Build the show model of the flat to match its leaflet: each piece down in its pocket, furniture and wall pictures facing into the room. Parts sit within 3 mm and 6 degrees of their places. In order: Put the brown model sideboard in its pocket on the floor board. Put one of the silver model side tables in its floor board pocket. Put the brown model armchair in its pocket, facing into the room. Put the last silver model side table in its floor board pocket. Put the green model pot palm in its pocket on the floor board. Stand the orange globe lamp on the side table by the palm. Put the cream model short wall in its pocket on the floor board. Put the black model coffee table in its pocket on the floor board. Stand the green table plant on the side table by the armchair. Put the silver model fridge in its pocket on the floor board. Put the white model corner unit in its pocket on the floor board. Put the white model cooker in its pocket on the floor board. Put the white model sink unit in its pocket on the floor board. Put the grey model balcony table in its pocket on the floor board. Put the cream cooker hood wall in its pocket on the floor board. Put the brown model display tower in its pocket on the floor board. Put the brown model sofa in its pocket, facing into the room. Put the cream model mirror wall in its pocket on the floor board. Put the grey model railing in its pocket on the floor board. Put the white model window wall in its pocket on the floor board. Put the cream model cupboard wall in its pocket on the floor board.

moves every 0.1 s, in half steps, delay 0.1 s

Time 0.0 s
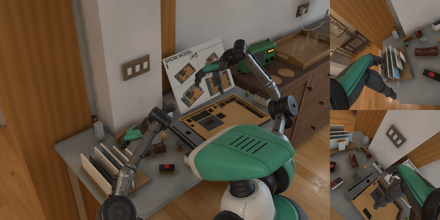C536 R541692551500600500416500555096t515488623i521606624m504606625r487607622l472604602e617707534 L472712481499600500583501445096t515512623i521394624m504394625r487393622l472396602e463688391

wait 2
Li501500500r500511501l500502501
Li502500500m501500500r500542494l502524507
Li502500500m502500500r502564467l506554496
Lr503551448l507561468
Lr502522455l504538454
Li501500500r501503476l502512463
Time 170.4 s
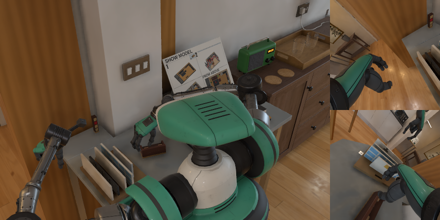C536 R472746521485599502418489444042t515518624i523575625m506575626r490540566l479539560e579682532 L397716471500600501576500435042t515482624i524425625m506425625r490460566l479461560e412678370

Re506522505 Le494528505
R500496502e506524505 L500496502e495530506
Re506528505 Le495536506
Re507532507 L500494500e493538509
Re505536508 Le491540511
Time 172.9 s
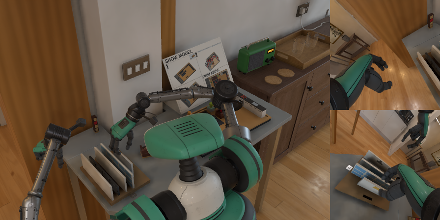C536 R450736505493600502420495440027t516525624i523568625m506567626r490540566l479539560e556691537 L397716471500600501576500435042t515482624i524425625m506425625r490460566l479461560e407700376

R410502438499496492500t499500500m500501500r500500501l500500501e393490467
R417506445499496494500r500500501l500500501e405496464 L500498500
R434510454500496496500
R451512464500498496500
R472508480
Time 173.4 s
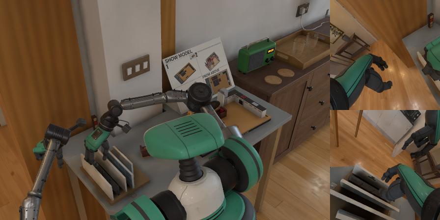C536 R430737491500600501423501437026t515526624i523567625m506567625r490540566l479539560e530688528 L397716471500600501576500435042t515482624i524425625m506425625r490460566l479461560e407700376

hold
hold
hold
R510506505495500508500t500502500i500497500m500497500
R517514511489500517500t500503500i500499500m500499500
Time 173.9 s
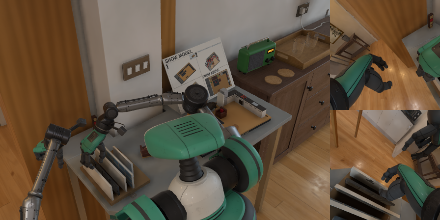C536 R427738489500600501423501437026t515526624i523567625m506567625r490540566l479539560e525689526 L397716471500600501576500435042t515482624i524425625m506425625r490460566l479461560e407700376

R519528512487500517500t501507499i500497499m500497499r500500498l500500498
R515536509491500513500t500500501i501500500m500499500r499500500l501500500
R506536503495498506500t500504499i500497499m500497499r500500499
R502528500t500499501i500500501m500499501r500500501l500500501e505512506
R502530500t500504499i500500501m500499500
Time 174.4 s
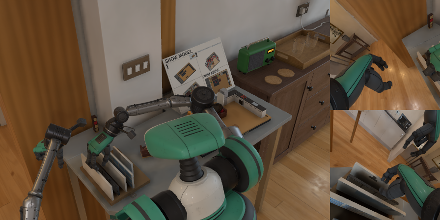C536 R430743491488599492424486437017t515531624i524562624m506563624r490540565l479539559e533696533 L397716471500600501576501435042t515482624i524425625m506425625r490460566l479461560e407700376

Rt501508498i500500501m500499500r500500498l500501498
Rt500499500i501503501m500503501r500500501l501500500
R500528500i501505502m500504502r500500501
Rm500505503l500500501
Rt500503501i501503503m500499503
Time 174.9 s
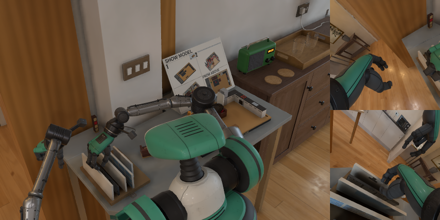C536 R430743490487599491424485437014t515531624i523559623m506561623r490540566l479539559e534696533 L397716471500600501576501435042t515482624i524425625m506425625r490460566l479461560e407700376

Ri501502502m500499502
Rt500505500i501501502m500498502
Rt500506500i501501502m500498502
Rt500506500m500498502
Ri501503503m500499502
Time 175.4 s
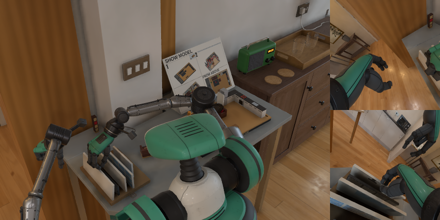C536 R430743490487599492424485437001t515537625i523552622m506554623r490540566l478539559e534696533 L397716471500600501576501435042t515482624i524425625m506425625r490460566l479461560e407700376

Rt500505500i501503503m500499502
Ri501503503m500499502
Ri501502503m501499502
Ri501501502m501499501
Rt500505498i501504501m500502501
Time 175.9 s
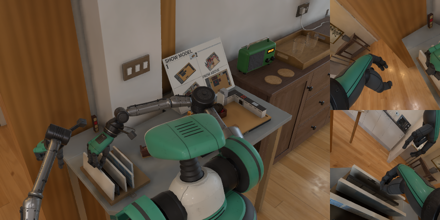C536 R430743490487599492424485437000t515540626i522549624m506551624r490540566l478539559e534696533 L397716471500600501576501435042t515482624i524425625m506425625r490460566l479461560e407700376

Rt501509497i501503501m500501500r500500498l501500498
Rm499500500r500500497
R502520502502500496500t501506498i501503501m500501500r500500498
R500498500502500498500t501499499i501507502m500505501
R500484500500500502500t500492499i502512501m501510501r500500502l500500502
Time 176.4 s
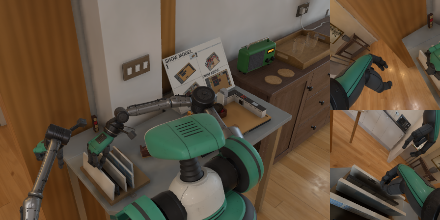C536 R430743491488599492423486437000t515542625i523550624m506552624r490540564l479539557e534696533 L397716471500600501576501435042t515482624i524425625m506425625r490460566l479461560e407700376

R498476500496500504500t500488500i501512501m500511501
R498478502494500505500
R498486502492500505500
R496490502
hold
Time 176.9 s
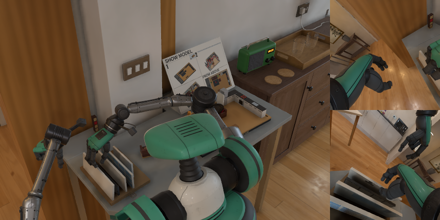C536 R429738491484598488424480438018t515530624i524563625m506563625r490540566l479539559e535697533 L397716471500600501576501435042t515482624i524425625m506425625r490460566l479461560e407700376

hold
hold
R500520496502500498500
R497538494504500496500e488500495
R495546492
R494534495
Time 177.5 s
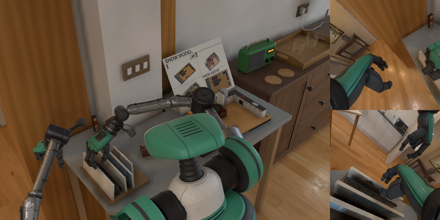C536 R429742490486598489424482438019t515530624i524563625m506563625r490540566l479539559e534697533 L397716471500600501576500435042t515482624i524425625m506425625r490460566l479461560e407700376

R498522496500500498500
hold
hold
hold
Rt500506500i500496500m500495500
hold
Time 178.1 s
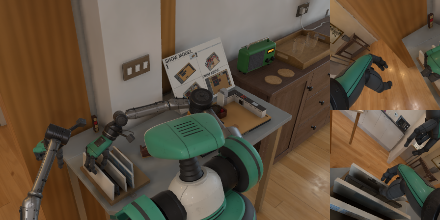C536 R428746489487599490424483438018t515530624i524563625m506563625r490540566l479539559e532698533 L397716471500600501576500435042t515482624i524425625m506425625r490460566l479461560e407700376

Rt500506500i500496500m500495500
Rt500505500i500495500m500495500
Rt500505500m500495500
Rt500503500i499495500m500497500
Rt500503499i499499500m500499499
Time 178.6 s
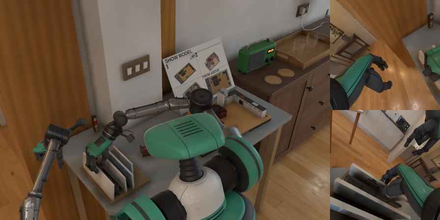C536 R428746489487599490424483438005t515536625i524557626m506557626r490540566l479539559e532698533 L397716471500600501576500435042t515482624i524425625m506425625r490460566l479461560e407700376

Rt501508497i499497499m500497498r500500499l500500499
Rt501514495i499495498m500494497r500500497l500500497
Rt501516494i499493497m500492496
Rr500500497
R500500500r500500497l501501498
Rl501501498
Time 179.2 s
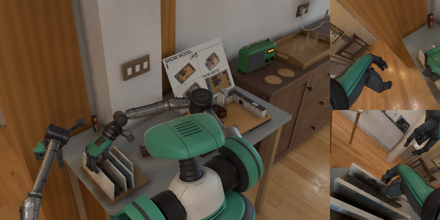C536 R428747490487599490424483438003t515538624i524556625m507556625r490540562l479540556e532698533 L397716471500600501576500435042t515482624i524425625m506425625r490460566l479461560e407700376

Rr500500497l501501498
Rr500500497l500500498
R498500498504500498500
R494498495509500489500r500501497l500500498
R487498489515500483500
R485496487515500483500
R489496491513500487500r500501499l500501499
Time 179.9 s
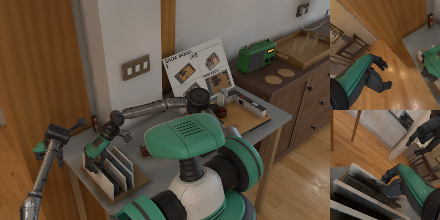C536 R427747489493600495423492437003t515538624i524556625m507556625r490541557l479540552e528696530 L397716471500600501576500435042t515482624i524425625m506425625r490460566l479461560e407700376

hold
hold
R502498500500500500500r499502499
hold
R500486498
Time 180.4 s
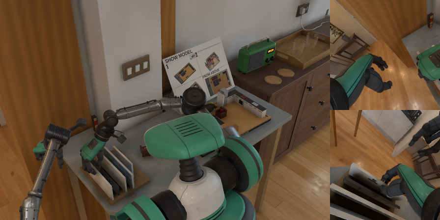C536 R426746488499600501423500437003t515538624i524556625m507556625r490542556l478541551e524693527 L397716471500600501576500435042t515482624i524425625m506425625r490460566l479461560e407700376

R500462498e499478494
R500430500e503468488
R502404500e505460484
R513394507500506498500
R532398519500516498500
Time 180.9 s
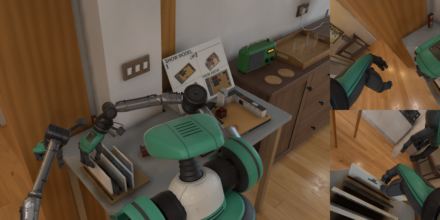C536 R426734488499600501423500437003t515538624i524556625m507556625r490543556l478541551e525688525 L397716471500600501576500435042t515482624i524425625m506425625r490460566l479461560e407700376

R555420537500528498500
R577452554500538498500e594458518
R592480562502544496500e610464518
R596492564500546496500e616472514
R596496564499546494500e609482509
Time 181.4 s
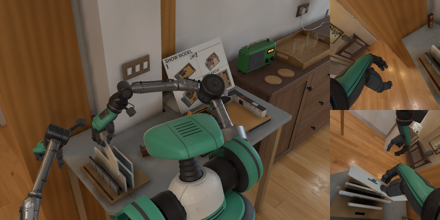C536 R443717500501600501407501462003t515538624i524556625m507556625r490543556l478541551e549676528 L397716471500600501576500435042t515482624i524425625m506425625r490460566l479461560e407700376

R594498564499546494500
R594498564499546494500e599516509
R594498566500546496500e592536514
R596498568499546494500e588548514
R596496568499546494500e583546507
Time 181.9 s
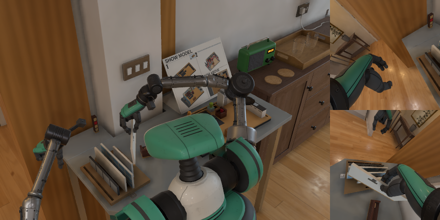C536 R465717515504600498400504498003t515538624i524556625m507556625r490543556l478541551e570679530 L397716471500600501576500435042t515482624i524425625m506425625r490460566l479461560e407700376

R596498566499546494500t502514495e578548501
R594498566500546496500e574548496
R596498566497546494500
R596496568497546494500
R596496568497546494500
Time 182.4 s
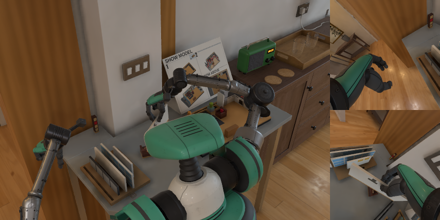C536 R489716532505600494408507538003t516538624i524556625m507556625r490543556l478541551e591691530 L397716471500600501576500435042t515482624i524425625m506425625r490460566l479461560e407700376

R596498566498546496500
R596498566498546496500
R596498568498546496500
R596496568498548496500
R596496568496548496500
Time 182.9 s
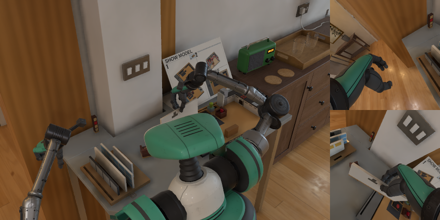C536 R513716549503599490430510571003t516538624i524556625m507556625r490543556l478541551e605702525 L397716471500600501576500435042t515482624i524425625m506425625r490460566l479461560e407700376

R598496568496546496500
R598498568496546496500
R598498566498546496500
R598498566498548498500
R598496568496546498500
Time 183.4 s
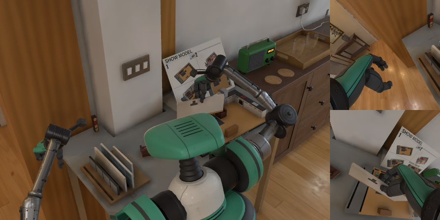C536 R540715567499599485469514594003t516538624i524556625m507556625r490543556l478541551e613710519 L397716471500600501576500435042t515482624i524425625m506425625r490460566l479461560e407700376

R598496568496546498500
R598498566496546498500
R598498566498548498500
R598498566498548498500
R598496566498546500500
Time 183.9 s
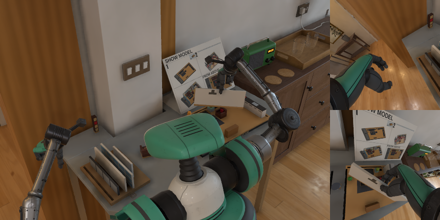C536 R562715583492598484505517598003t516538624i524556625m507556625r490543556l478541551e615712518 L397716471500600501576500435042t515482624i524425625m506425625r490460566l479461560e407700376

R598496566496546500500
R596498566496546500500
R596498566498546500500
R598498566498548500500
R598498566498548500500
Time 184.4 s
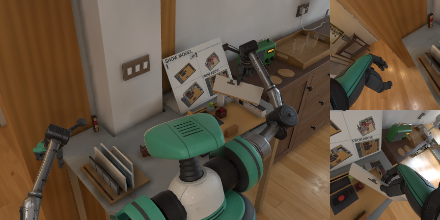C536 R587714600484598485544520588003t516538624i524556625m507556625r490543556l478541551e612710520 L397716471500600501576500435042t515482624i524425625m506425625r490460566l479461560e407700376

R596498566500546502500e460460526
R590514560500544500500e460462524
R583536553500540500500
R562562541500530500500
R536580525502518498500
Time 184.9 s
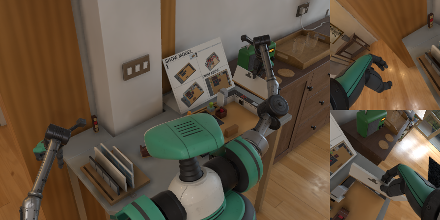C536 R610717615477597491573523564003t516538624i524556625m507556625r490543556l478541551e603701526 L397716471500600501576500435042t515482624i524425625m506425625r490460566l479461560e407700376

R515578511502508498500
R504564504
R500540500
hold
hold
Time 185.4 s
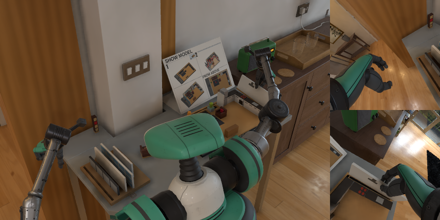C536 R615734619477597494578522558003t516538624i524556625m507556625r490543556l478541551e606708525 L397716471500600501576500435042t515482624i524425625m506425625r490460566l479461560e407700376

R500498500
hold
R500506502
R498520504502498498500
R494526503504498498500
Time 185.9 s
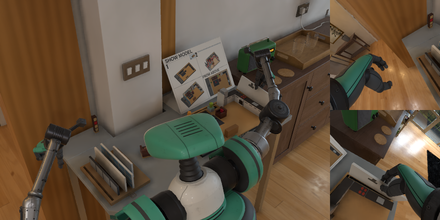C536 R615735619477597494578522558003t516538624i524556625m507556625r490543556l478541551e606708525 L397716471500600501576500435042t515482624i524425625m506425625r490460566l479461560e407700376

R490522495
R489512491
R494506495
R500504500
R506504505
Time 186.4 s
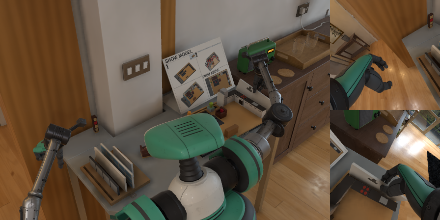C536 R613740618478597495578520559003t516538624i524556625m507556625r490543556l478541551e609711523 L397716471500600501576500435042t515482624i524425625m506425625r490460566l479461560e407700376

R502502500503500494500
R487500489512502481500
R474498480518502474500
R472498480520502472500
R481502486512502479500
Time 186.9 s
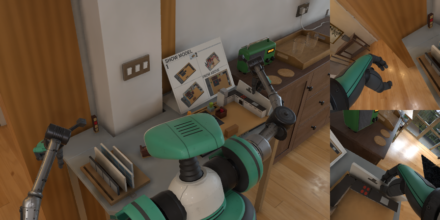C536 R611741617488599502580508560003t516538624i524557625m507556625r490543556l478541551e613714520 L397716471500600501576500435042t515482624i524425625m506425625r490460566l479461560e407700376

R491508491501502486500
R498510498493500493500
R496512504489500493500
R495510506490500495500
R497508506
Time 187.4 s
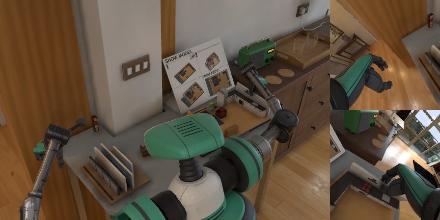C536 R609743616501600504581496559003t516538624i524556625m507556625r490543556l478541551e614715519 L397716471500600501576500435042t515482624i524425625m506425625r490460566l479461560e407700376

R498502504
hold
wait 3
R500502500t500510497i499495499m499494498
Rt500504499i500498499m500498499
Rt500499500i500501500m500501500
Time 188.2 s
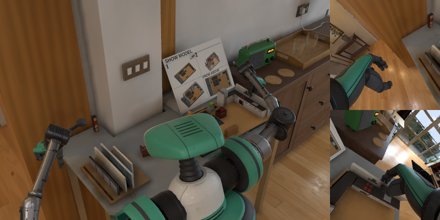C536 R608744617502600502581497559003t515538624i524556625m507556625r490543556l478541551e612714520 L397716471500600501576500435042t515482624i524425625m506425625r490460566l479461560e407700376

Rt500499500
R500500500t500498500i500502500m500502500
R500496500t500498500i500503500m500503500
R500482498t500494500i500506500m500506500r500499501l500499501
R500468498m500506500r500499502l500499504
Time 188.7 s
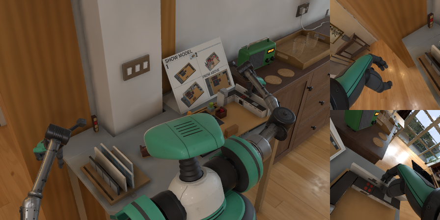C536 R608744617502600502581497559008t515535625i524559625m507559625r490543556l478541551e612714520 L397716471500600501576500435042t515482624i524425625m506425625r490460566l479461560e407700376

R500454500r500498506l500499503
R500450500m499502500r500499504l501499506
R500464500i499501500m499500500r500499507l501499504
Rt500499500l501499504
Rr500499503
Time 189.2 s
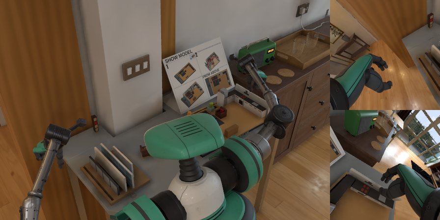C536 R608734617502600502581497559019t515530625i524564625m506565625r490541562l478540557e610712522 L397716471500600501576500435042t515482624i524425625m506425625r490460566l479461560e407700376

Rr500500502
Rr500500501 L500500504500502500500t500497500i500502500m500503500
L504504526496512502500t500495500i500505500m500505500
L509508553493526507500m500505500
L515512583489540513500t500499500i500501500m500501500
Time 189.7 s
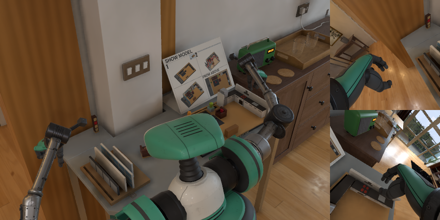C536 R608734617502600502581497559020t515529625i523565625m506564625r490540566l479539559e610712522 L397717474499600499572500431035t515478624i524428625m506428625r490460566l479461560e407699377

L519514603489550517500t500496499i500501500m500502499r500500499l500500499
L520516613490556519500t500499500i500502500m500502500r500499500l501500500
L520518613492558519500t500498500i500502500m500502500
L522518613494558521500t500493499i499504499m500504499r500499498l500500499
L522518613498558522500t500499500i500501500m500501500r499500500l499500500
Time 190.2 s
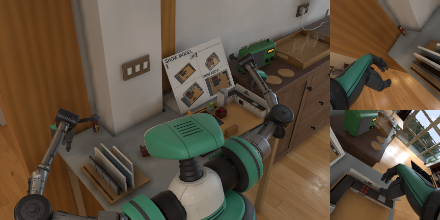C536 R608734617503600502581497559020t515529625i523565625m506564625r490540566l479539559e610712522 L401721501482598493534499406029t515475624i524431625m506431625r490459566l479461560e405695398

L522516613500558522500r500500501l500500501e513500581
L520518611502558522500m500498501l500500501e517500581
L520518611504558524500i500499500r500500501
L520520609506558524500
L520520609508558521500t500501500
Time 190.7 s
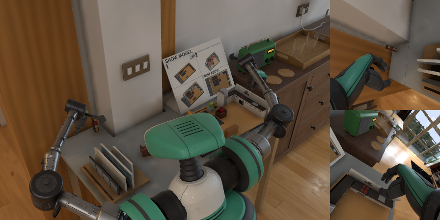C536 R608734617503600502581497559020t515529625i523565625m506564625r490540566l479539559e610711522 L405725530462592506484500401028t515474624i524431625m506431625r490459566l478461560e409696420

L518518609510558521500
L516518609514558521500
L515520607516558519500
L515522601516554517500
L512524593515548515500
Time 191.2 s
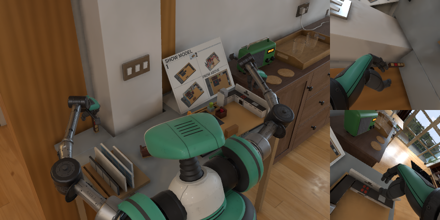C536 R608734617503600502581497559020t515529625i523565625m506564625r490540566l479539559e610711522 L409730558457584534439500421029t515475624i524431625m506431626r490460566l478461560e417704441

L508528574513540513500
L507528552511528509500
L504518528508516505500
hold
R500498498
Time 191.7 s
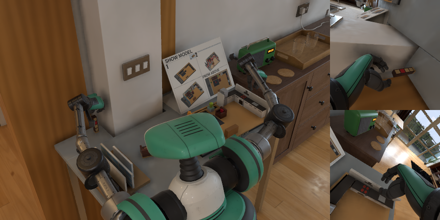C536 R608734617502600502581497559020t515529625i523565625m506564625r490540566l479539559e610711522 L411736573462577551420501440029t515475624i524431625m506431625r490460566l478461560e435709458

hold
hold
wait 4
L500520498
L500540496500502500500
L500550496
